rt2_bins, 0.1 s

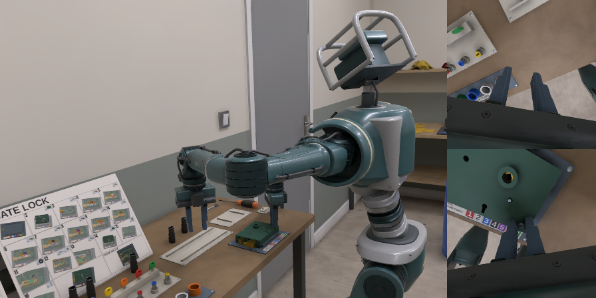R 335 42 41, 1 1 -100, 65 -76 0, 14. L 399 387 147, 1 -1 -100, -64 -77 0, 30. Base. Camera -288 1181 595, 58 -79 -21, -81 -58 -5

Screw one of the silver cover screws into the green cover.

0 128 128 128 128 127 169 223 128 128 128 128 128 128 184 128 128 128
